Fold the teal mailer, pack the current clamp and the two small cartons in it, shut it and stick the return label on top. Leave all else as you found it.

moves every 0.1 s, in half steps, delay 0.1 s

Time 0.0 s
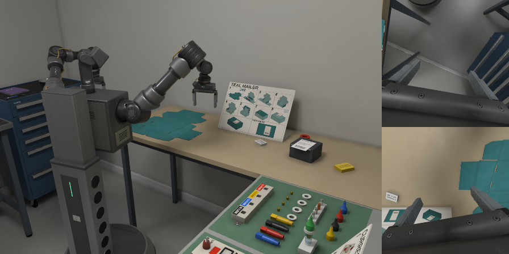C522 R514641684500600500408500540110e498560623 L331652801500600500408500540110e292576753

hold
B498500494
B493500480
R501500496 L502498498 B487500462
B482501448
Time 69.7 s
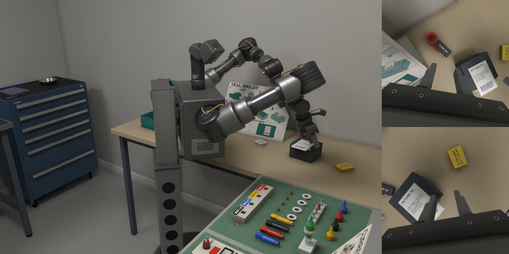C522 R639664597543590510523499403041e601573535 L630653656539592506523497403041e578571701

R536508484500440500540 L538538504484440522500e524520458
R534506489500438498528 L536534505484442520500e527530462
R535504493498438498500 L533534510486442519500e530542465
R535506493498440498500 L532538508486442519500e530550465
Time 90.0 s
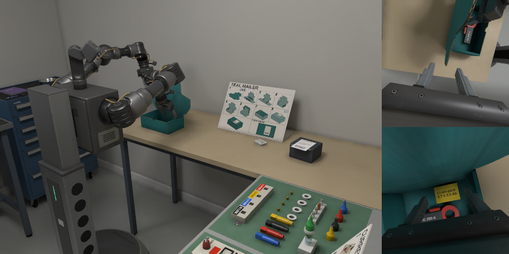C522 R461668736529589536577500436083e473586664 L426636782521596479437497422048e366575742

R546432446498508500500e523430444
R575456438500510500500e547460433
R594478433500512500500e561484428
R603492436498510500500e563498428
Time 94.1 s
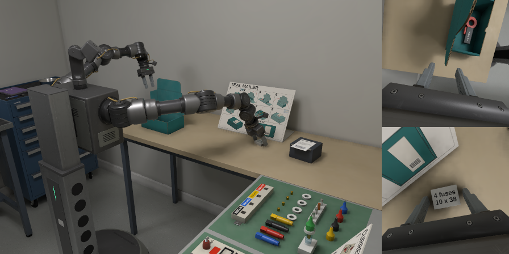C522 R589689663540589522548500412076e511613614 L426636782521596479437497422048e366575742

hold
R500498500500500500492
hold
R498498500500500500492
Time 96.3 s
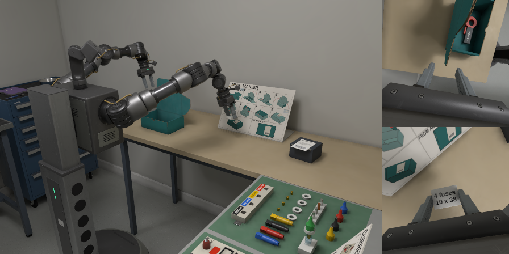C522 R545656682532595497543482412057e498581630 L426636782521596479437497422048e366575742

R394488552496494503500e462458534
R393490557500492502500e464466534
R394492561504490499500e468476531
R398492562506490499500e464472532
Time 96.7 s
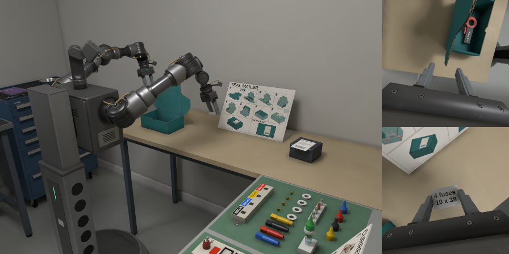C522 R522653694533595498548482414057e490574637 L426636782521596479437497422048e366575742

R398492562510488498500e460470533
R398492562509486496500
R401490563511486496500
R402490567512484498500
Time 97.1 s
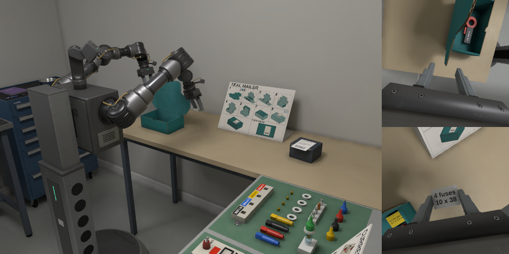C522 R500651708535593508556486418057e482569644 L426636781521596479437497422048e366575742

R402494567512484498500
R400496568512484498500
R402496569512486498500e447494548
R402500569510486498500e441496549
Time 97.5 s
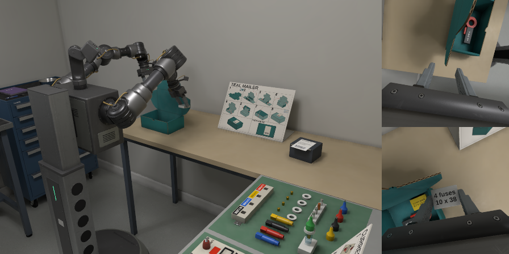C522 R478650723535591520565492424057e472568654 L426636782521596479437497422048e366575742

R404506571510486498500
R405514575510486500500
R410522578509486502500
R418532576507486503500
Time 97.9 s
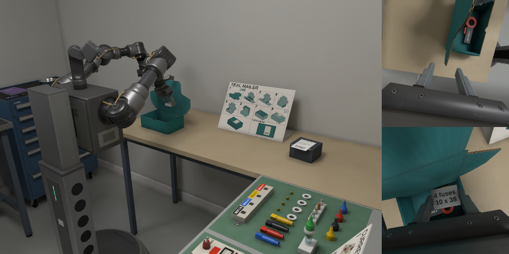C522 R456654741532590530573497432057e459572666 L426636782521596479437497422048e366575742

R431548571507488503500
R445564562505490503500
R470586541504494501500
R490600520502496502500
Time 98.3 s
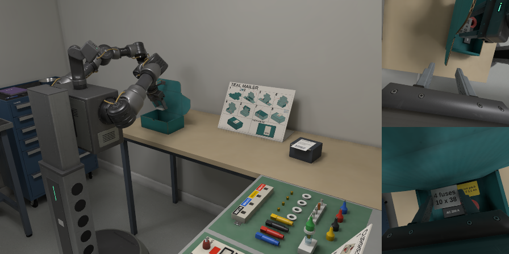C522 R446667752529589534577499436057e450584676 L426636782521596479437497422048e366575742

R500600508
R503588504e514576518
R502562500e514558509
R502542498
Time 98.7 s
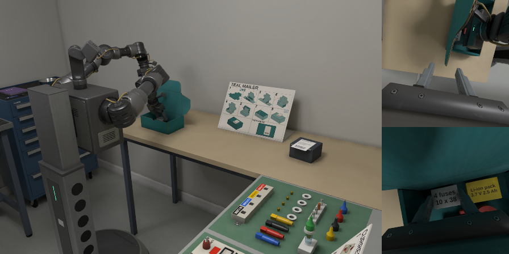C522 R446687754528589535578500437057e452598680 L426636782521596479437497422048e366575742

R500520498
hold
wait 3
R502500500500500500512
hold
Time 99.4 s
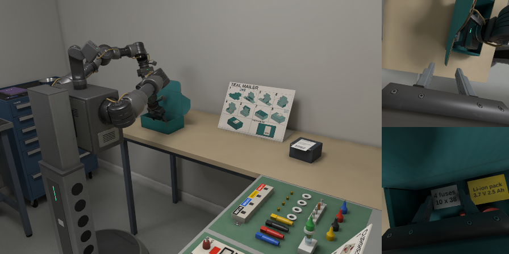C522 R446688753528589535578500437057e452600680 L426636782521596479437497422048e366575742

hold
hold
R498494498
R497468496
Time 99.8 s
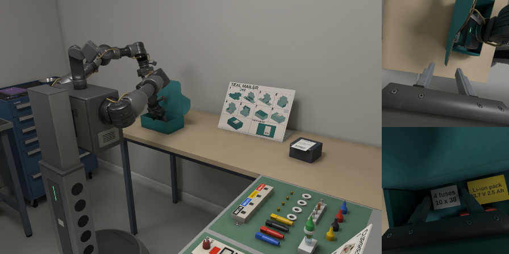C522 R446688753528589535578500437069e452600680 L426636782521596479437497422048e366575742

R497440495
R491418488
R488406480
R496400478502494498500
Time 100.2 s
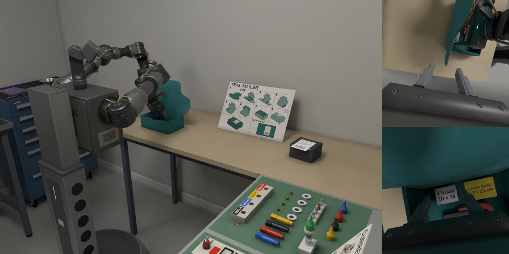C522 R444671751528589535578500437069e453589677 L426636782521596479437497422048e366575742

R512400477505486495500
R534404475505476493500
R551412471505466493500
R563420460501462496500e577442417
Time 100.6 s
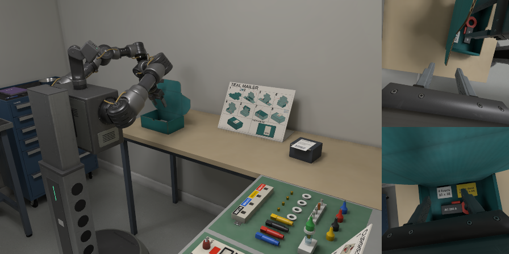C522 R448653746527587542586498449069e463574665 L426636782521596479437497422048e366575742

R567430449498460500500e581452408
R570442445493460506500
R576450443492460510500
R584458452491458514500
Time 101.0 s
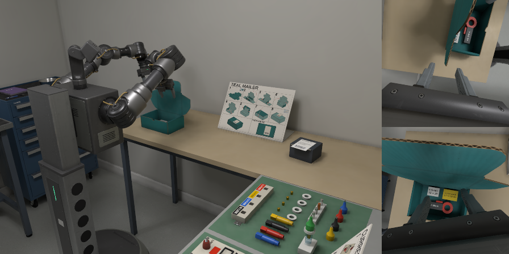C522 R463638735512588546597499477069e480567645 L426636781521596479437497422048e366575742

R586462462491456514500
R583466477492450512500
R577472488496444509500
R564484495499440506500
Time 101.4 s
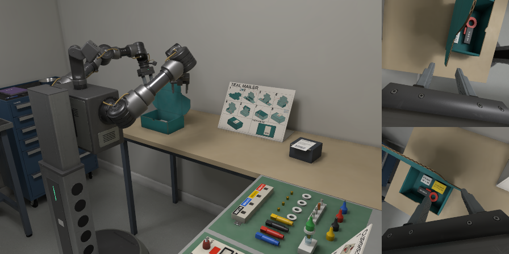C522 R484630728485590540598509518069e487568636 L426636781521596479437497422048e366575742

R553498497501438504500
R540516496504436499500
R531528492507438494500
R525536485507442493500
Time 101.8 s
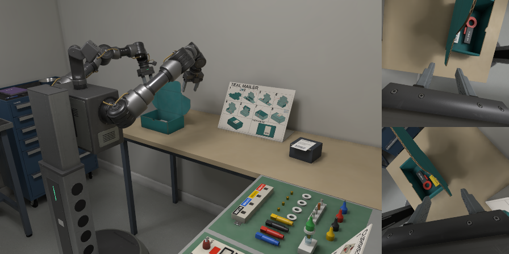C522 R493631727469590532582508556069e484571643 L426636782521596479437497422048e366575742

R519536482507452493500
R512524487505472497500
R505508495502490500500
hold
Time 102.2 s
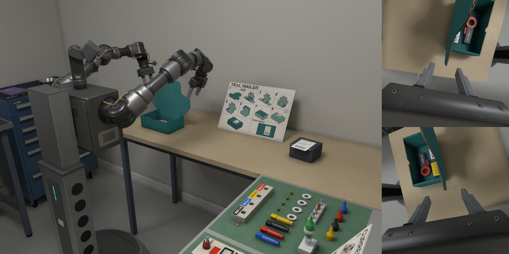C522 R496637724464590526563503578069e484573645 L426636782521596479437497422048e366575742

hold
hold
hold
R486534511500500500467 L504536491500500500488
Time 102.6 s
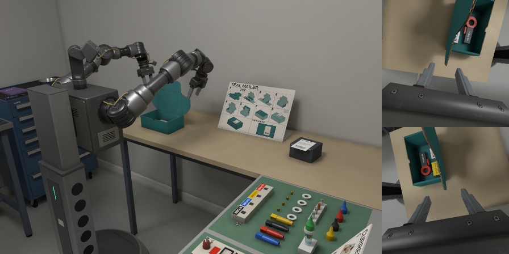C522 R496637724464590526563503578069e484573645 L426636782521596479437497422048e366575742

R473566520 L509570484
R474568522 L510572488500498500500
R481550516 L509554492
R489524506 L505526493
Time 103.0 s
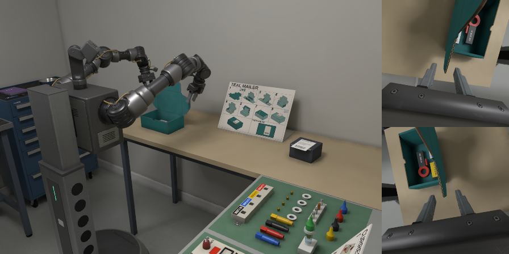C522 R492649728464590525562503578036e486579648 L428649779521596479438497422036e363580747

R496506499 L501506494
hold
hold
hold
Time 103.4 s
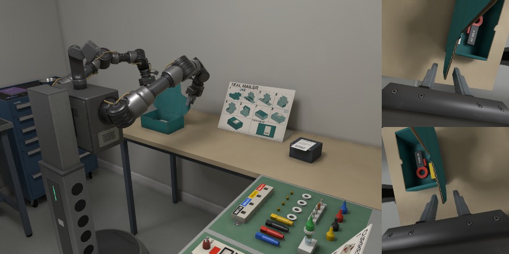C522 R491651728464590526563503578036e486580648 L428651778521596480438497422036e363581748

hold
hold
hold
hold
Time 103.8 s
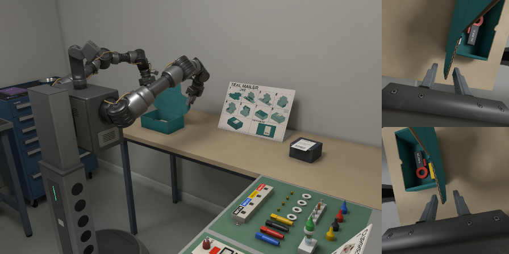C522 R491651728464590526563503578036e486580648 L428651778521596480438497422036e363581748

R500500500500500498464 L500500500500500500464
hold
R498500500500500500500
hold
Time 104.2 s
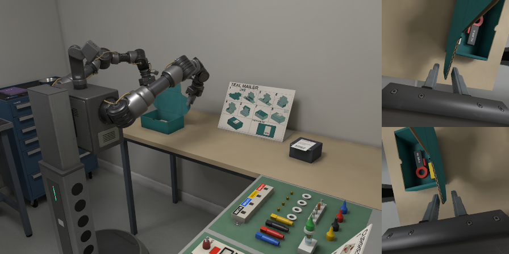C522 R491651728465590525563503578006e486580648 L428651778521596480438497422007e363581748

R500500498
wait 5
R502500500
hold
hold
R496500493500518500500 L496500493500482500500
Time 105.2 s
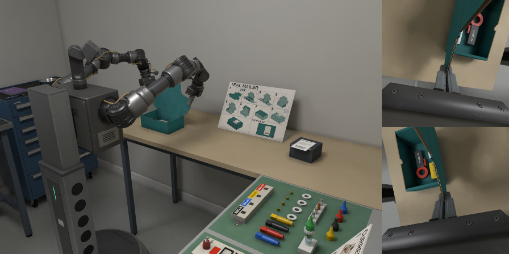C522 R491651728464590525562503578002e486580648 L428651778521596480438497422002e363581748

R489500486500538498500 L491500486500462500500
R480502482500556498500 L487500476500446500500
R474502481500566500500 L488500470500434500500
R468500484498574500500e521490453 L493500465500426500500
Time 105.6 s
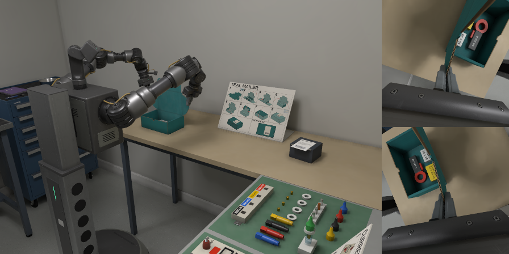C522 R487651725478590537587502549002e494579636 L425651774526596491472499404002e349581755

R463500487498578500500 L499500464498422500500
R462500494498576500500 L503498465498422500500
R461500498498576500500 L507498464500424500500e510484490
R460502502502574498500 L511500463502426498500e522468477
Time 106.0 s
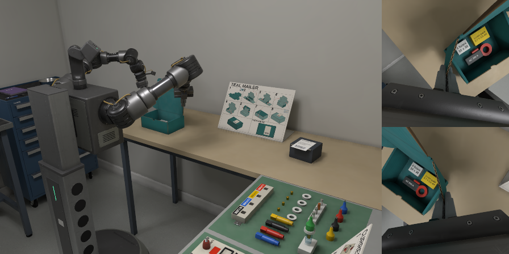C522 R479651723502591542600501492002e493575635 L426651766527596507529499404002e346580756

R458504505503572495500 L513502463505426495500e531466471
R462506506507566494500 L512504467507434493500e534468468
R466510505511556494500 L510508471510444490500e533478473
R471516498520538488500 L503514475517460482500e518492488
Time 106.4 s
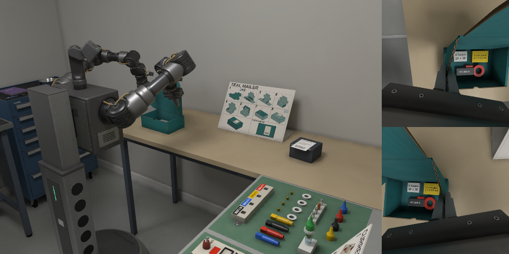C522 R472652724525588541586500449002e482572646 L428652759524594523568501427002e353574750

R475522489527524480500 L495520475524474477500
R479526486528512478500e466500536 L489522478528488476500
R483528485528506478500e454498542 L488524482528494478500
R487528484528502478500e439494549 L489524486528498478500e524498487
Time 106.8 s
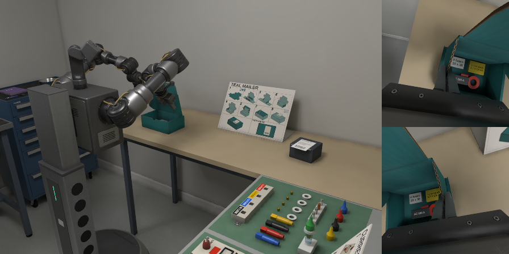C522 R467657721545571554576501435002e474571655 L427657754536581547580499440002e355575749

R491530486526500476500e419496562 L489526488527502480500e537492474
R491530488524500479500e398506572 L490524490527502482500e550498467
R492526489521500481500e389516574 L492522489523500483500e561502461
R494516493512500487500e424514548 L494512493512500489500e543500471
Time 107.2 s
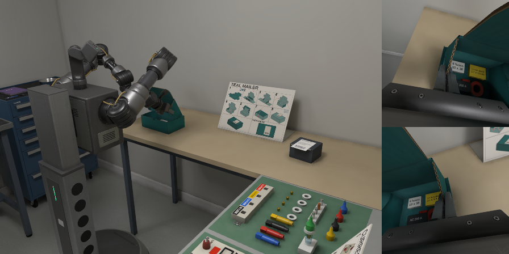C522 R465662719554552566577502436002e454573669 L425662752547565560579499438002e365575743

Re471508518 L500504498
hold
hold
L500498498498498502540
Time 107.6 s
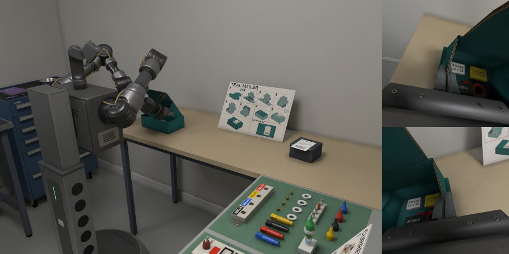C522 R465663719555548568577501436002e451574671 L424663751550561562579499438002e367575742

L500498498498498502540
L500500498500500500540
L500500500500500500540
L500500500500500500540
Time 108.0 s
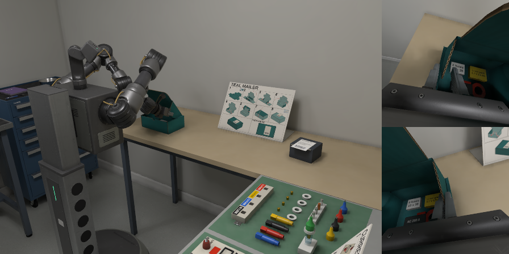C522 R464663719555548568577501436002e450574671 L424663751549561562579499439049e368574741

L500500500500500500528
hold
hold
L497496496
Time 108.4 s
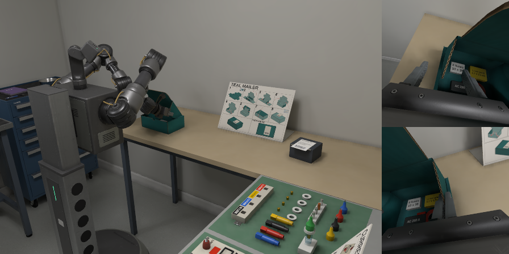C522 R464663719556548568577501436002e450574671 L424663751549561562579499439077e368575741

L484474483498502500500e491456477
L470448465494502499500e478424462
L473428457483494495500e453416469
L485416456469484490500e429424482
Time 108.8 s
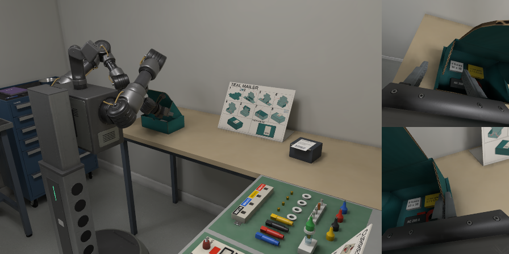C522 R464663719556548568577501436002e450574671 L420655746550563560579496439077e362562735

L501406463458472484500e414432489
L514402470452464483500e418446490
L530406477448460486500e439462492
L542414485448456486500
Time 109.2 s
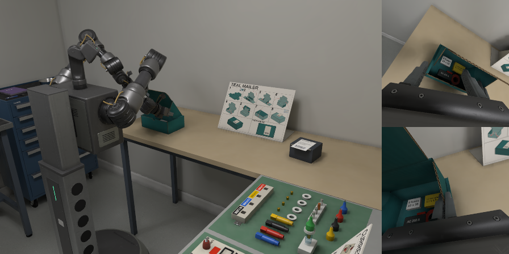C522 R464663719556548568577501436002e450574671 L421635739545575549588471463077e347549733

L553430497450452488500
L561448508451450490500
L567466519451450490500
L570482524452450487500
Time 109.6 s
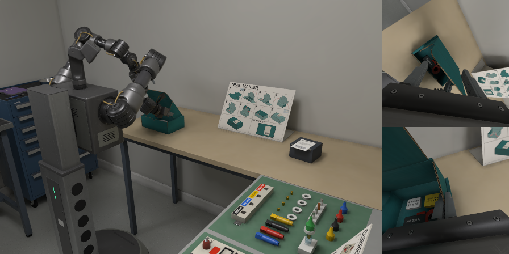C522 R464663718556548568577500436002e450574671 L433621739537587533590458510077e350550732

L568498523452452487500
L566508521452452485500
L556518513456456485500
L542526504463462487500
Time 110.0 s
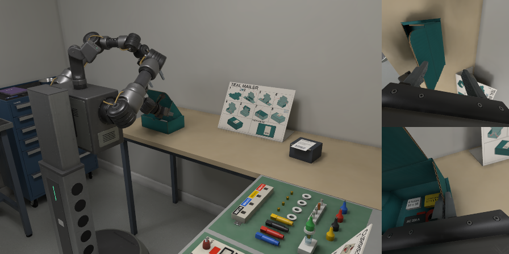C522 R464663718556548568577500436002e450574672 L447621743537592513574462556077e360560736

L518528490474476491500
L500528480486488493500
L487526478495494497500
L483526479496498501500e486506513
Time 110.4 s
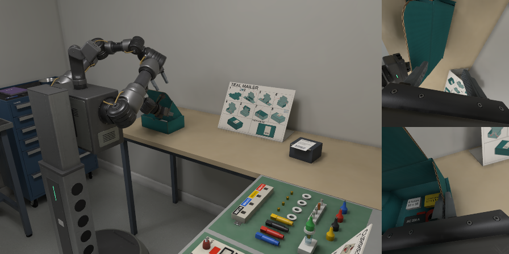C522 R464663718556548568577500436002e450574671 L450628740541591504561469573077e359566741

L484534481491500508500
L487544484482502514500
L489556488474502522500
L489564488469500529500
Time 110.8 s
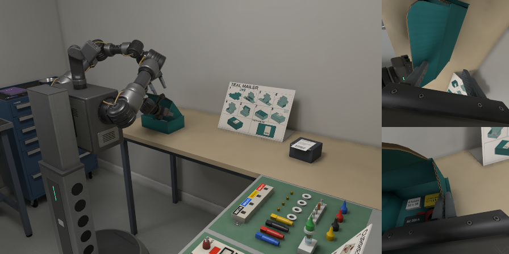C522 R464663718556548568577501436002e449574672 L447634737535594495563481576076e362570743

L493564493467500529500
L498558498467502527500
L503552504471502526500
L508544509476500523500
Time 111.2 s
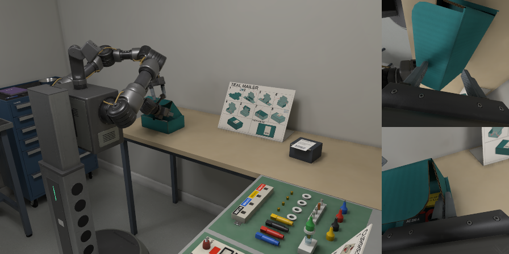C522 R464663719556548568577500437002e450574672 L446646736514594470563514576077e377579736

L510534508483500516500e567538449
L510524508488500511500e544530464
L506514509
L504508507
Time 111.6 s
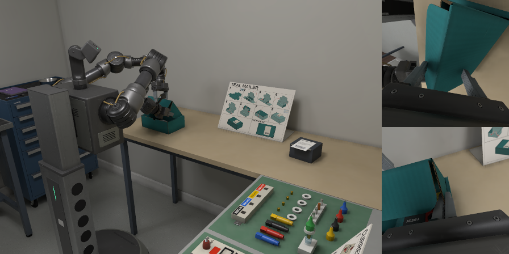C522 R465663718556549568577501436002e451574671 L448652738503591458560532573078e387585728

hold
hold
R500498500500500500514 L505504505504502497495
R498500498500500502500 L506506507
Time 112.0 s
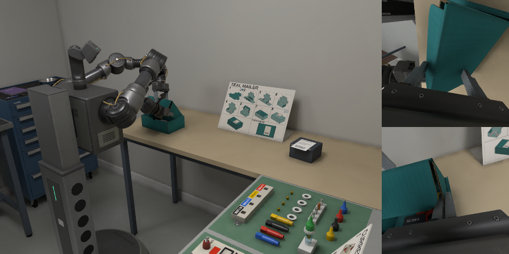C522 R465663718556549567577500436002e451574671 L448652738504591458561531573078e388586728

R489512486497500505500 L505504505504502497500
R482522471493500507500
R506516460488500511500 L502504502504500497500
R538502455484500511500 L502508500505500495500
